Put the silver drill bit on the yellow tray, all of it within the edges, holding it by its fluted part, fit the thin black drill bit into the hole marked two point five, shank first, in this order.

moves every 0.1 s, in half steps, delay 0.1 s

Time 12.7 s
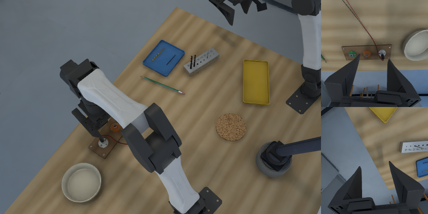C563 R563730452502600498428500430075 L457732348502600498428500430075

hold
R497500496503498504500
R494502489507496507500
R491504481514492512500
R484502476519490515500
R479502471521488519500
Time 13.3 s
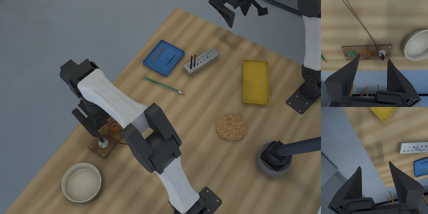C563 R561731450496600504431500428075 L457732348502600498428500430075

R479502469524488522500
R478504465524486524500
R478504465525486526500
R478504465525486526500
R478504465523488527500
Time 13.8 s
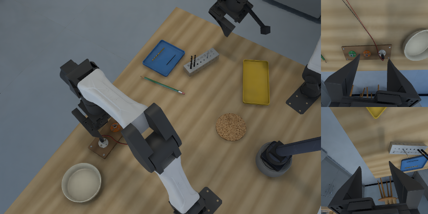C563 R555732442475594522440502420075 L457732348502600498428500430075

R478504463523488529500
R476504464521486529461
R476502466519486529500
R476502464520488531500
R477502461518488532500
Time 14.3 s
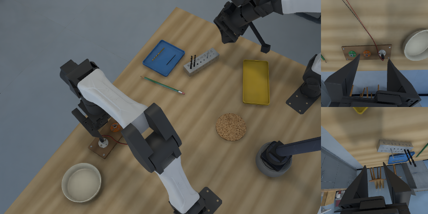C563 R549733433450580533448503414036 L457732348502600498428500430075

R475504462517488530500
R472506466515488530500
R473510470513490528500
R476516480510492521500
R476524490507494515500
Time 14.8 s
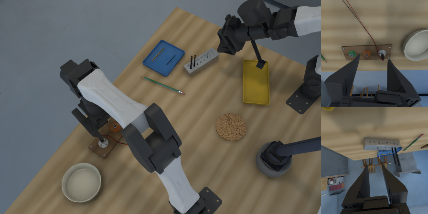C563 R543734425429560536456502410036 L457732348502600498428500430075

R477526498504496510500
R482526503
R486522502
R492516501
R496512501
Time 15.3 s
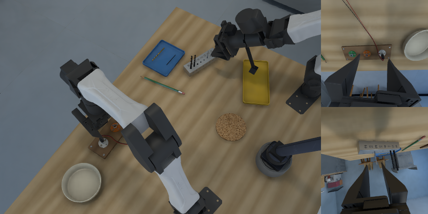C563 R538739425425555536458502409036 L457732348502600498428500430075

hold
hold
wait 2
R498506500
R494508501
R490512500502500500500
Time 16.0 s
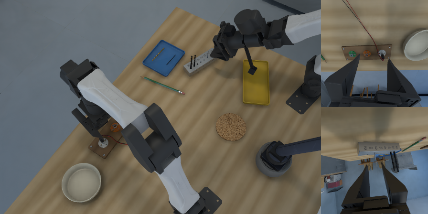C563 R538740425425555536458502409036 L457732348502600498428500430075

R489512504502500500480
R487512504
R484512503
R484510503502500502500
R486506502
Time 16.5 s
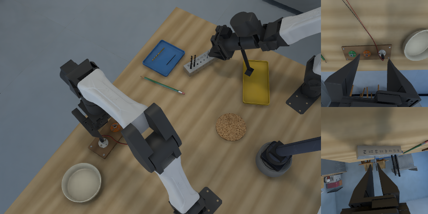C563 R535744426425556536458502409016 L457732348502600498428500430075

R488502502
R492502501
hold
hold
R496498501502500500484
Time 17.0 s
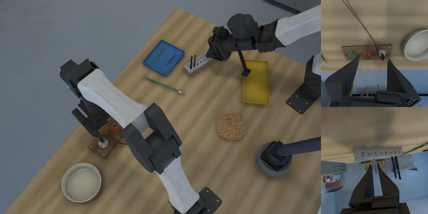C563 R533745426425555537458503409016 L457732348502600498428500430075

hold
hold
hold
hold
hold
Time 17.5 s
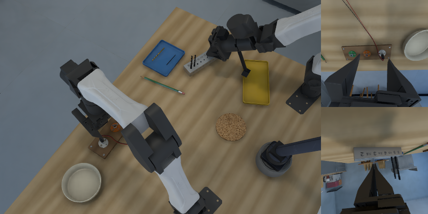C563 R533745426425555537458503409002 L457732348502600498428500430075

R498496500500500500509
R498492500
R498484500
R498478502502500502509
R494470501
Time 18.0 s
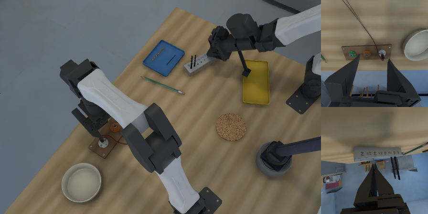C563 R534744426426557536458503409003 L457732348502600498428500430075

R494464503
R495462505
R497462505
R496464501
R498468500
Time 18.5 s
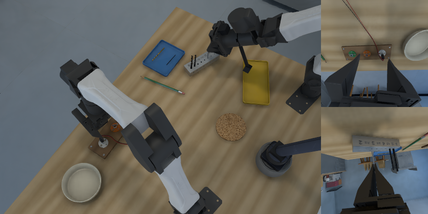C563 R533738426425555537458503409003 L457732348502600498428500430075

R498478502
hold
hold
hold
R504494497501496496490
R509492492502494489500
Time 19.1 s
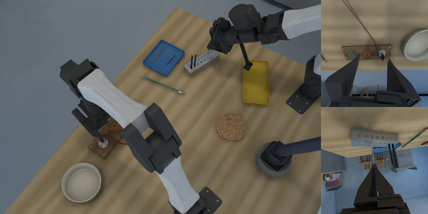C563 R533735426425555537458503409003 L457732348502600498428500430075

R514492487503490481500
R520494486504488477500
R523494482504484473500
R525496480505482469500
R525498480504480467500
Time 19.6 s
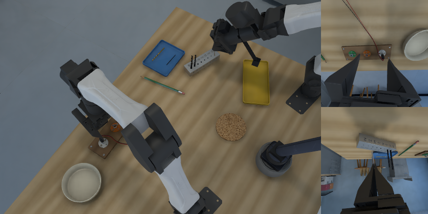C563 R538734423433568531469513406002 L457732348502600498428500430075

R527502479504480467500
R527504479506480466500
R527504479507480468500
R527506479507478468500
R527506479507478468500
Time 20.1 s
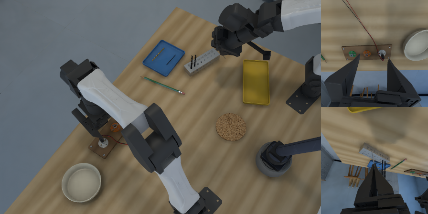C563 R545735417450583525490523403002 L457732348502600498428500430075

R527508479507478468500
R527508481507478468500
R530510483507478468500
R528510483507478468500
R527510481507476468500
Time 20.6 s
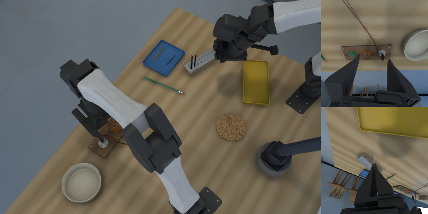C563 R552737413469593522515528405002 L457732348502600498428500430075

R528510483507476470500
R528512483507476470500
R528514483507476470500
R526516483507476470500
R526514483509476470500
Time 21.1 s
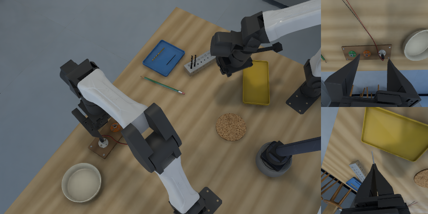C563 R559741408489597523541525412002 L457732348502600498428500430075

R526516483509476468500
R528516483507476470500
R526516483507476470500
R526516483507474470500
R526520483507474468500
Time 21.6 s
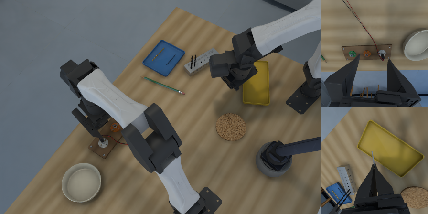C563 R566744404508595529563517424002 L457732348502600498428500430075

R528520485507476470500
R526520485507478470500
R524516488508480474500
R518514489507484479500
R517510491505486483500
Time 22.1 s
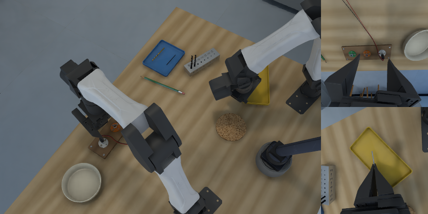C563 R571749400523590536578506437002 L457732348502600498428500430075

R511506496504490487500
R510504498503494491500
hold
hold
hold
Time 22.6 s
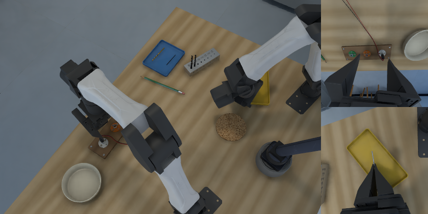C563 R573750399528587540582500443002 L457732348502600498428500430075

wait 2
R502504500
R502510498
R504516497
R504518497500500498500
R504518497
R501518496500502498500
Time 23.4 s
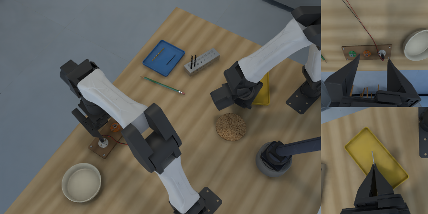C563 R574752399528587540582500443002 L457732348502600498428500430075

R501516496
R502512498
hold
R502510498500500498510
hold
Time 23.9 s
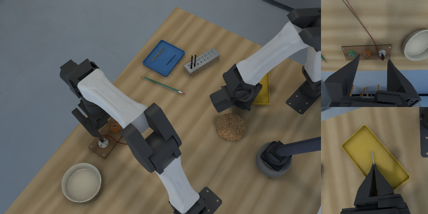C563 R574754398529587540582499443002 L457732348502600498428500430075

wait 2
R499508494
R497498494
R493486495496502503500
R482474491492504503500
R467468485490504504500
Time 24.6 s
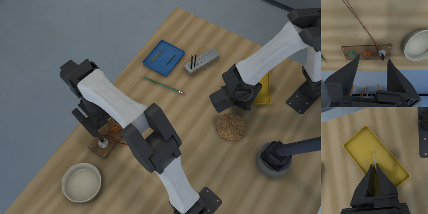C563 R574753398530586541582498443012 L457732348502600498428500430075

R444468483485504507500
R422470481479506508530
R402476482473506509500
R390482484471506511500
R385486493472506515500
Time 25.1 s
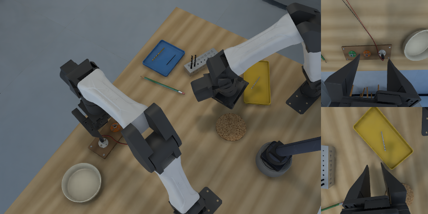C563 R555746394525594524580494440042 L457732348502600498428500430075

R383490502470506517500
R385494516471504519500
R389498529473502521500
R395502548475502522500
R401506563476502524500
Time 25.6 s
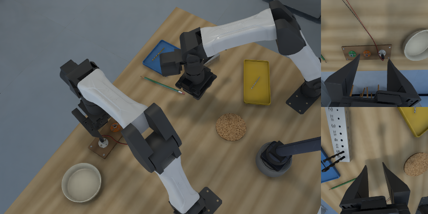C563 R530744395511599502579492439042 L457732348502600498428500430075

R413510576480500526500
R420512581482498527500
R431512581486498525500
R438512577488498522500
R450510565491498520500
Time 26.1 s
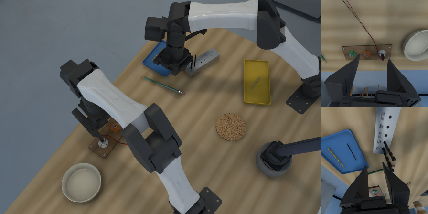C563 R506746415487598484580501440042 L457732348502600498428500430075

R464508549492498515500
R477506534495500509500
R484506523497500507500
hold
hold
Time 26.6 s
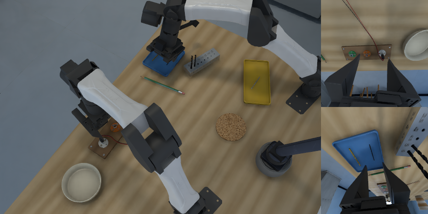C563 R499747424477595480580506440042 L457732348502600498428500430075

hold
hold
R498504500
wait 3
R498512498500500498472
R495520497497500496500
R496528499497500494500
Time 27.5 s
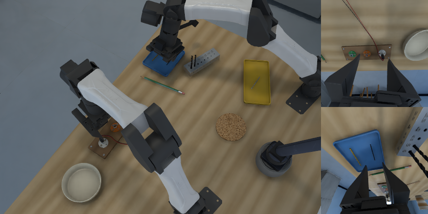C563 R499748424477595480580506440031 L457732348502600498428500430075

R495530495497500494500
R497530496499500494500
R497526496
R497520496
R497516496
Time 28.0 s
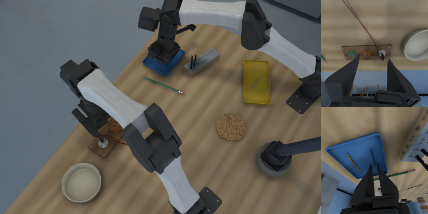C563 R498754424481596479580503440014 L457732348502600498428500430075

R500516498
R502514498
hold
R504516497
R504516497499500496486
hold
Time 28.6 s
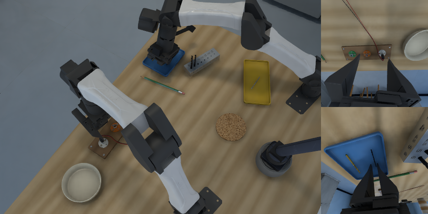C563 R497755424480596479580504440014 L457732348502600498428500430075

hold
hold
hold
hold
R502508498500500498500
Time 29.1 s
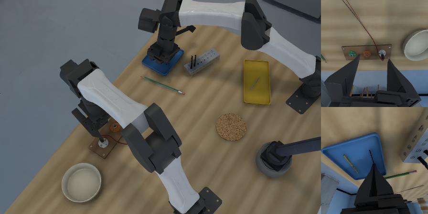C563 R498755423481596479580503440001 L457732348502600498428500430075

R502498498500500500500
R502486498
R501472496500498502500
R500456490503496506500
R501452484507494507500
R507456468511488504500
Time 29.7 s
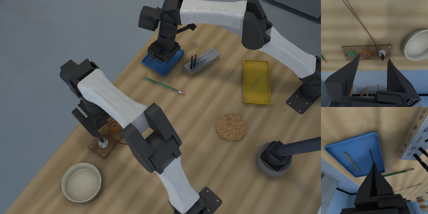C563 R498751423480596479580504441001 L457732348502600498428500430075

R513462455516480499500
R519470446520474497500
R522476441522470498500 L502500502
R527478445522470498500 L518496509504506497500
R529476446524468498500 L534490519510512496500
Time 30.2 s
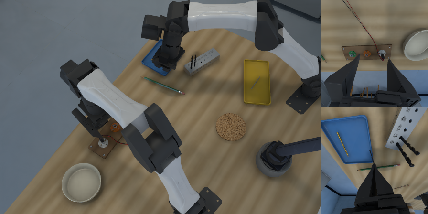C563 R502743412483598489589511456001 L457732349502600498428500430075

R530474450524470498500 L551484528513520494500
R534476452524468498500 L565480534517524491500
R537478455522468498500 L571478539521528490500
R541478456524468498500 L580474541522532488500
R542478458524468498500 L584474542522534488500
